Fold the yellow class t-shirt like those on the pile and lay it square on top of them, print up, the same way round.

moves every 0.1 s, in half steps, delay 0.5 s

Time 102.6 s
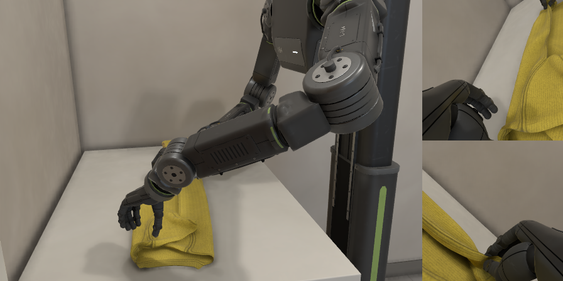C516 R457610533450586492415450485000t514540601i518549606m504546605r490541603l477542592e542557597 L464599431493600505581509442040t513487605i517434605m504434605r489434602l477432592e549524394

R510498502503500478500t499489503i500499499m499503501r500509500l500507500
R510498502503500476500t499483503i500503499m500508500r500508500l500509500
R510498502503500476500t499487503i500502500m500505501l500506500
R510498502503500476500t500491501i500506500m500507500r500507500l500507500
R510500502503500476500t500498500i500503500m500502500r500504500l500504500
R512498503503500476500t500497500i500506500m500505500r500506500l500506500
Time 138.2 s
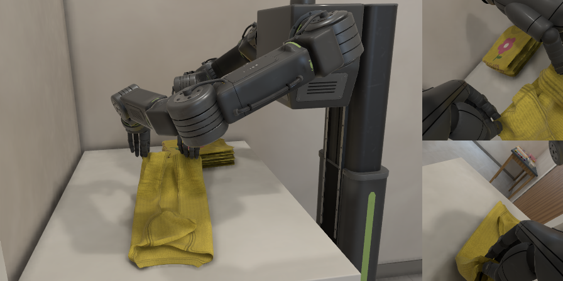C516 R486584511500600504508504400000t513537602i516550606m503549605r489542603l477543592e496543603 L451583509499600506503506400000t514461602i517450606m503454604r490457603l477456592e494538423

R507474452e451474444 L507472450504500501500
Re473484467
hold
R502496498
L502498500
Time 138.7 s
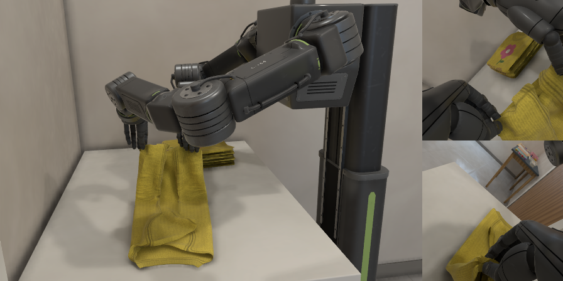C516 R487576499499600507508507401000t513537602i516550606m503549605r489542603l477543592e484542590 L452574496500600509504509400000t514461602i517450606m503454604r490457603l477456592e499534411

hold
hold
hold
hold
R503492480502500500500e482490473 L503490478502500498500
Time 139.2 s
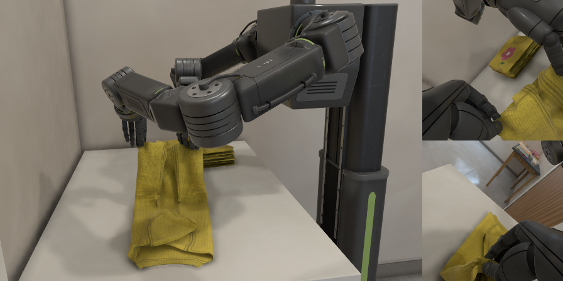C516 R488573494499600508508508401000t513537602i516550606m503549605r489542603l477543592e481540586 L453571492499599511503511401000t514461602i517450606m503454604r490457603l477456592e500534409

R505484458506500499500e463476448 L506484456504500499500
R508480438e451464425 L507480434506498499500
R508482428508502500500e449458417 L509480426506498499500
R509488426508502502500e454456414 L509488424506500499500
R508494428508502502500e459454413 L509494424506500501500
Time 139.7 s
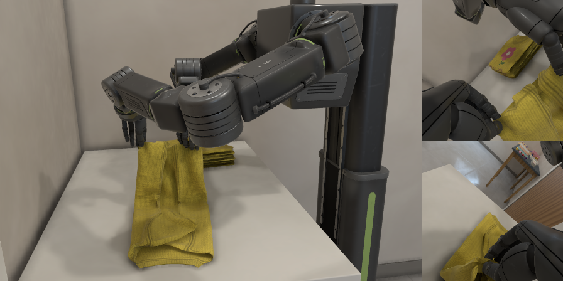C516 R488573494499600508508508401000t513537602i516550606m503549605r489542603l477543592e481540586 L453571492499599511503511401000t514461602i517450606m503454604r490457603l477456592e500534409

R508502430508500502500e464454414 L509502426508500502500
R507508432508500502500e473458414 L509508426508498500500
R507514432508500502500e480470415 L508514428508498500500
R507520432508500502500 L508520428506498499500
R507524434508500502500 L508524430506500499500
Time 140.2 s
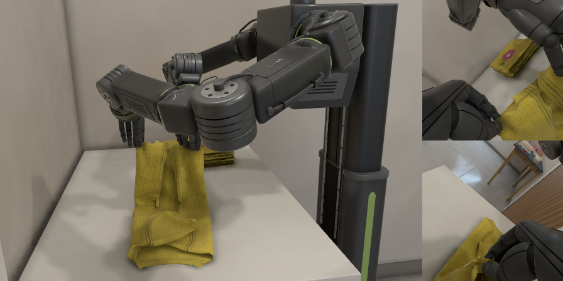C516 R489571483499599513508513401000t513537602i516550606m503549605r489542603l477543592e473535574 L454568479500599514504514401000t514461602i516450606m503454604r490457603l477456592e506533401

R507528436508500502500 L507528432506500501500
R506530438506502501500 L507532436506500501500
R508532440506502501500 L506534438506500501500
R507534444506500501500 L508538440506498499500
R508536446506500501500 L507538442506498499500
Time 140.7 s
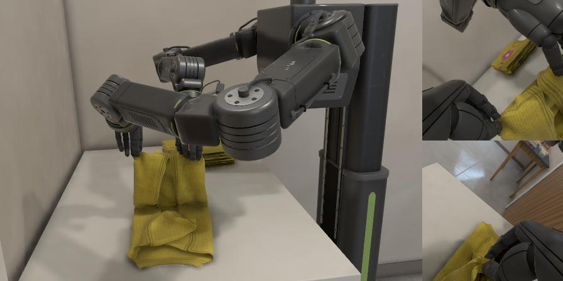C516 R490573469499598519508519402000t513537602i516550606m503549605r489542603l477543592e468528557 L455571465499598520505520402000t514461602i516450606m503454604r490457603l477456592e514534393

R505538450506500499500 L506540446506498499500
R505538452506500501500 L506540448506500501500
R504540454506500501500 L505542452506500501500
R506540456506500501500 L506542454
R505540460506500501500e526526450 L505542458504500501500
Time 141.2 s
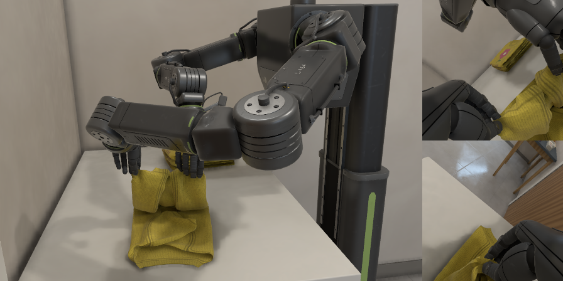C516 R490579457498597524507524403000t513537602i516550606m503549605r489542603l477543592e469530542 L456577453499597524505524403000t514461602i516450606m503454604r490457603l477456592e521536389

R506540464e525522454 L507542461504500501500
R506540466504502501500r500499500e526522459 L504542464504500501500
R505540470504502501500 L505542468504498501500
R504538472504502501500 L505542470
R503536476504500501500 L504540474502498500500
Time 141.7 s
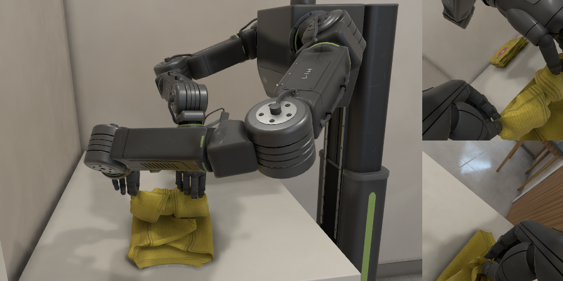C516 R491587448498596528507529404000t513537602i516550606m503549605r489542603l477543592e472533531 L457585443498596528505528404000t514461602i516450606m503454604r490457603l477456592e525539388

R504526482 L504528482502500500500
hold
hold
hold
hold
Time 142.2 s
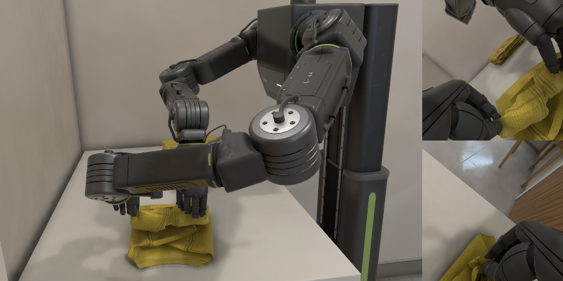C516 R492596441498595532506532405000t513537602i516550606m503549605r489542603l477543592e478537522 L457595435498595531506531405000t514461602i516450606m503454604r490457603l477456592e527542389

hold
hold
R501498504 L502498502
L501498504
hold
R501498504
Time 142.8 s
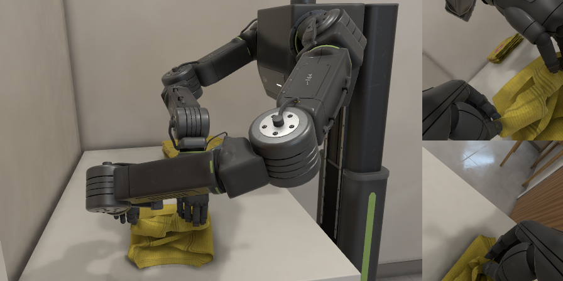C516 R492598439498595532507533406000t513537602i516550606m503549605r489542603l477543592e479538520 L458597434498595532506532405000t514461602i516450606m503454604r490457603l477456592e527543389

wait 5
L502498502
hold
R502504498502500500500 L502502498502500500500
R503508497504500501500 L501508496506500499500
R504512493506500501500 L502512492508500500500
R504512491508500502500 L502514492508500500500
R504512491508500502500 L502512490508498500500
R506512493508500502500e519512478 L502514492508498502500
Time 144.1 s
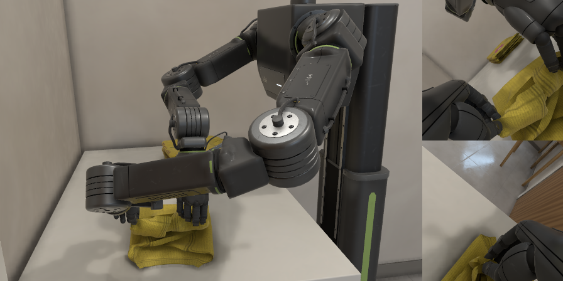C516 R492598440498595532507533406000t513537602i516550606m503549605r489542603l477543592e479538520 L457597434498595532506532405000t514461602i516450606m503454604r490457603l477456592e527543389

R506512493508500502500e521518478 L502514492508500502500
R506514493506502499500e523520479 L502514492508500502500
R504514493506500499500e521514478 L502514492506500499500
R504514493508500502500 L502512490506500499500
R504514493508500502500 L502512490506500499500e488502508
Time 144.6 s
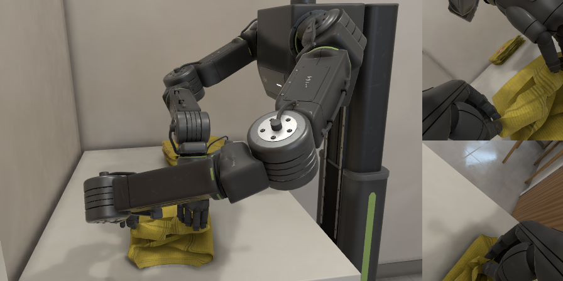C516 R492600438497593536506536407000t513537602i516550606m503549605r489542603l477543592e481539517 L457599433498593536506536407000t514461602i516450606m503454604r490457603l477456592e527545390

R506512493 L502512492508500502500e488498508
R505508495504500501500
hold
R502500500
hold
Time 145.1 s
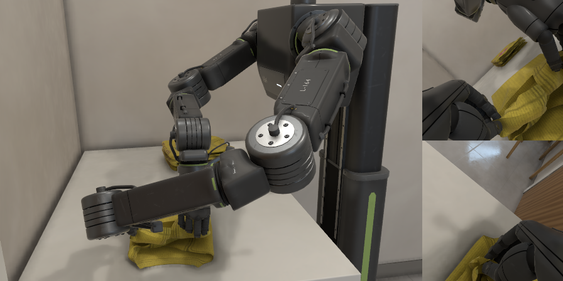C516 R493603437497591541506541409000t513537602i516550606m503549605r489542603l477543592e485541513 L457602431498591541506541409000t514461602i516450606m503454604r490457603l477456592e526547392

hold
hold
hold
hold
R502498500498500500500t504528483i500478490m501489495 L502498498496500499500t502486494i500514495m501503499
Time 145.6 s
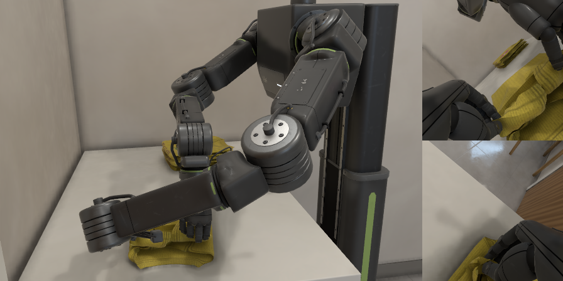C516 R493604435497590543506544410000t513537602i516550606m503549605r489542603l477543592e487541510 L457604430497590544506544410000t514461602i516450606m503454604r490457603l477456592e525547393

R502498498494500499500t502516492i500486495m501493497r500503500l500504500 L503498497492500498500t500495498i501509497m501500500r500497500l499497500
R503498497490500500500t500499500i501496498m500499499r500507500l500506500 L503496497490500500500t499506502i501503499m500497501r500493500l500495500
R503498495488500499500t499492502i501500500m500501500r501506499 L503496497488500499500t499510503i501500500m500496501l499493500
R503496495488500499500t499488502i501504500m499505500r501507499l500505500 L503496497488500499500t498514502i500497499m500493500r500493500l500493500
R501496494488500499500t499490502i501503500m500503500r500504500l500505500 L501496494488500499500t499509501i500498500m500497500r500497500l500496500
R501496494488500499500t500492501i500506500m500506500r500508500l500508500 L503496495488500499500t500508500i500495500m500494500r500494500l501494500
R501498494488500499500t500498500i500502500m500501500r500503500l500505500 L503496495488500499500t500502500i500498500m500498500r500497500l500497500
R503498495490500500500t500496500i500506500m500505500r500507500l500507500 L503496495488500499500t500505500i500494500m500495500r500493500l500494500
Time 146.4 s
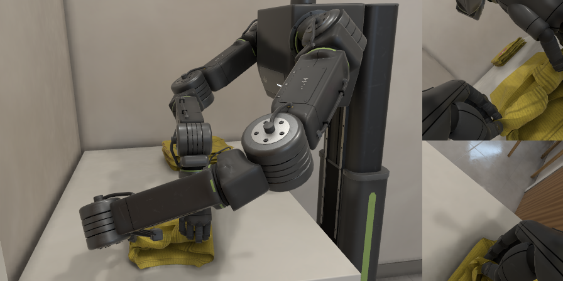C516 R493604435497591541506541409001t514536603i517549605m504549605r489546603l477547592e487542511 L458604429498591541506541409000t514464603i518451606m504453605r490453602l477452592e525546392

R503498495488502499500t500499500i500501500m500501500r500502500l500502500 L503496497488500499500t500502500i500497500m500498500r500497500l500497500
R501496494488500499500t500494500i500506500m500506500r500506500l500506500 L503496497488500499500t500505500i500494500m500494500r500494500l500494500
R501496496488500499500t500499500i500501500m500501500r500501500l500501500 L501498494488500499500t500502500i500498500m500498500r500498500l500498500
R501496496488500499500t500494500i500506500m500506500r500506500l500506500 L501498494488498499500t500506500i500494500m500494500r500494500l500494500
R501498496490500500500t500499500i500501500m500501500r500501500l500501500e504516511 L501498494488500499500t500502500i500498500m500498500r500498500l500498500
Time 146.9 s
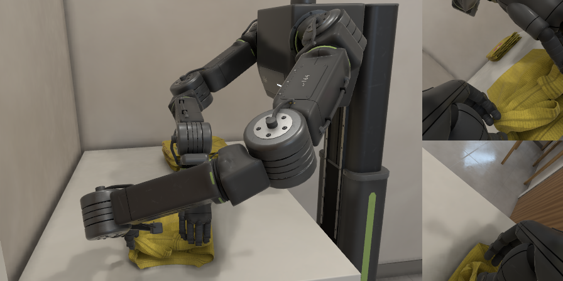C516 R493604433498594533506533406017t513524605i518554605m503554605r490554602l477556592e486543513 L458603427498594533506533406017t512476604i518446605m504446605r490446602l477444592e526544390

R501498494488500499500t500493500i500506500m500506500r500506500l500506500 L503496495488500499500t500506500i500494500m500494500r500494500l500494500
R503498495488500499500t500499500i500501500m500501500r500501500l500501500 L503496497490500500500t500502500i500498500m500498500r500498500l500498500
R503496495488500499500t500494500i500506500m500506500r500506500l500506500 L503496497490500500500t500506500i500494500m500494500r500494500l500495500
R503496495490500500500t500495500i500505500m500505500r500505500l500505500 L503496497490500500500l500496500
R501498496492500498500 L503496497492500500500
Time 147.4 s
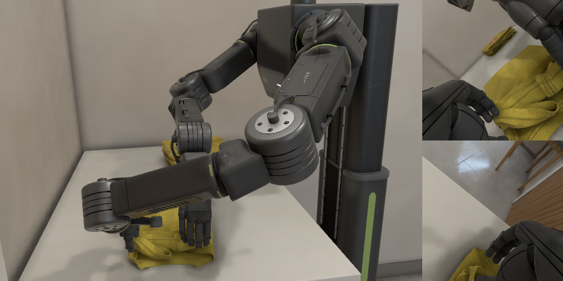C516 R493604431498597525506526404029t513519605i518560605m503560605r490561602l477562592e485545516 L458603425499597525507525403031t512482604i518439605m503439605r490438603l477437592e526542389

hold
L502498500
hold
hold
R503486507496500501500 L501488504496500499500
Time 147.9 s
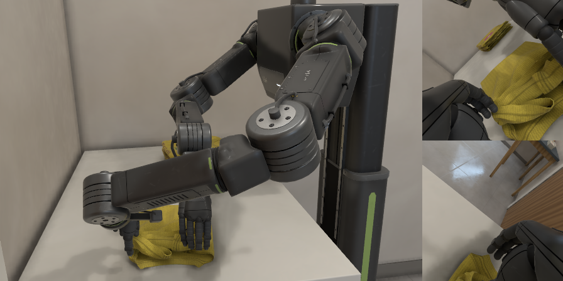C516 R494604429499598519506519402041t512513605i518566606m503566605r490567602l477569592e486547518 L458603424499598519507519402042t512488604i518433605m503433605r490432603l477431592e526540388

R504476509494500501500 L501478506492500500500
R504466511490500500500 L501468506490500500500
R503462513490500500500 L502464509488500499500
R503460513488500499500 L503464507488500499500
R503462515487500501500 L502464509488500499500t501502500i500499500m500499500r500499500l500499500
R499470533490504500500 L506472512490500500500
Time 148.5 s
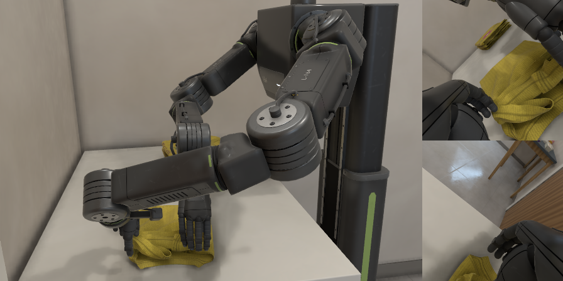C516 R494602429499599516506516402043t512511605i518567606m503567605r490568602l477569592e485547519 L458602424499599516507516402043t512488604i518432605m503432605r490432603l477431592e527539387

R494478554492508500500t500499500i500501500m500501500r500501500l500501500 L509480516490500500500t500502500i500498500m500498500r500498500l500498500
R490486572494512501500 L512488519490500500500t500502500
R490488580494512501500r500501500 L514490522490500500500t500502500i500498500m500498500r500498500l501498500
R489490582496512501500 L514492522490500500500t500502500i500498500
R491492582496512499500t500499500i500501500m500501500r500501500l500501500e485504583 L514492522490500500500t500502500i500498500m500498500r500498500l500498500
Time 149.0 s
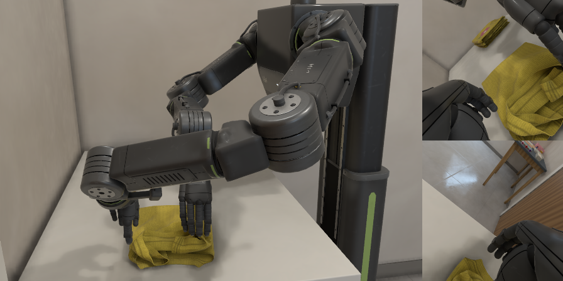C516 R494596432499600509506509401043t512511605i518567606m503568605r490568602l477569592e482547525 L458596425500600508507508401045t513490604i518432605m503432605r489431603l476430592e527535385

R491492582496514499500e487502583 L514492522490500500500t500502500i500498500m500498500r500498500
R491492582496514499500r500501500 L515492524488500499500t500502500i500498500m500498500r500497500l500498500
R489492584496514499500 L515494524488500499500t500502500i500498500m500498500l501500500
R489490584496512499500t500499500i500501500m500501500r500501500 L515494522488500499500t500503500i500498500m500498500r500498500l500499500
R489490584494512501500 L514492522490500500500i500498500m500498500l500498499
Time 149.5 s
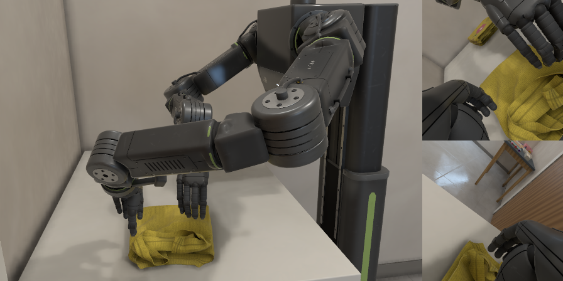C516 R492593444499600505499505400045t512511605i518568606m503568605r490569602l476570592e479549537 L460594428500600502507502400050t513492604i518429605m503429605r489429603l477427592e528534384

R489492584496512501500l501501500 L514492522490500498500t500502500i500498500m500498500r500498500
R484496587496516499500 L514496520490500498500
R479500590498520500500t500499500r500501500 L516498520492500498500t500502500i500498500m500498500l500497499
R475502593500524500500 L516500518494500501500
R472502594500524500500i500501500m500501500 L516502518494500501500r500499500
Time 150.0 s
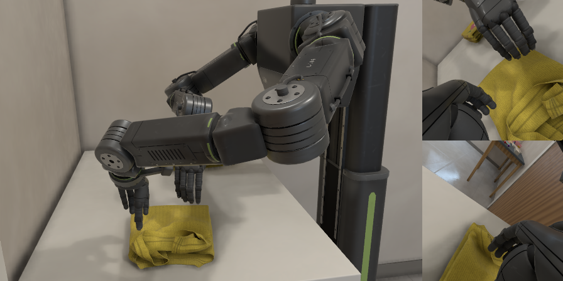C516 R490592460500600502490502401047t512510605i518569606m503569605r490570602l476571592e477550554 L462593432500600495507495400056t513495604i518427605m503427605r489426603l477425592e528532384

R472504594500524500500 L517502516494500501500
R472504594500524500500t500499500l500501500 L517502516494500499500t500501500i500499500m500499500r500498500l500498499
R472504596502526500500e533474588 L515502516494502499500
R472504596502526500500i499501500m500501500r500501500 L515502516492500498500t500502500i500499500m500498500
R472504594502526500500 L515502516492500500500
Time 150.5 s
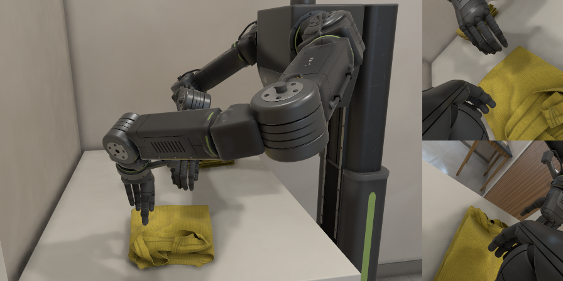C516 R486591476500600499478499402048t512509605i518570606m503570605r489571602l477572592e480550572 L465592435501599489507489401061t512497604i518424605m503424605r489424603l477423591e528532383

R472504594500524500500t500499500i500501500 L516502518i500498500r500499500l499497499
R472504594500524500500 L517502516494500501500t500501500
R472504594500524500500m500501500r500501500l500501500 L517502516494500501500t500501500m500499500r500498500l499497499
R472504594500526500500 L517502516494500499500
R473504590500524500500 L515502516494500499500
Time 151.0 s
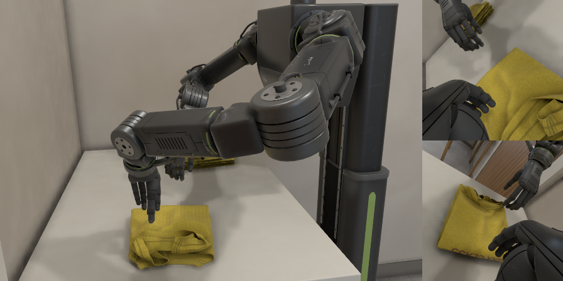C516 R479592496500600500460500408050t512508605i517571606m503571605r489572602l477574592e488545593 L468593438501599484507484402064t512499604i518423605m503422605r489422603l478423591e527531384

R480502567502518500500
hold
hold
hold
hold
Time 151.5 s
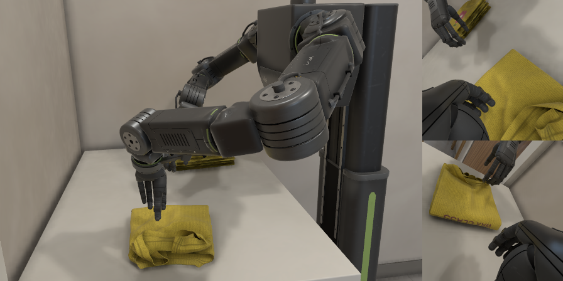C516 R474593512500600499447499415052t512507605i518571606m503572605r489572602l477574592e496540605 L470594441501598480507480402066t512500604i518421605m503421605r489421603l477420590e527531384

hold
L516502502496502501500
L531506501492502500500
L541510499488502499500
L546512498488502499500
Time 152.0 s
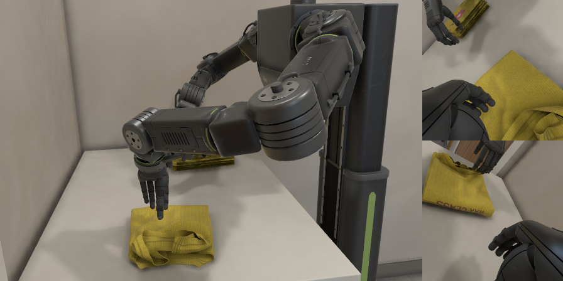C516 R472593519500600500442500418052t512507605i518572606m503572605r489573602l477574592e500536611 L471594441502598479507479402066t512500604i518421605m503421605r489420603l477420590e527532384

L548514499488502499500
L547514501488502499500
L549514501486502499500
L547514501486502499500
L535514498488502499500
L523516497490500500500
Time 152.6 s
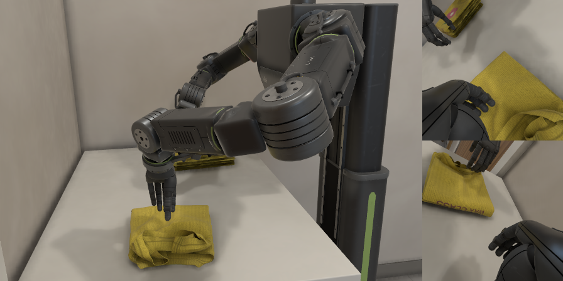C516 R472593519500600500442500418052t512507605i518571606m503572605r489573602l477574592e500536611 L477596441502596474505473404066t512500604i518421605m503421605r489420603l477420590e529531383

L515518497492500500500
L511520496492500500500
L509520496492500500500
L508520494492500500500
L507516487
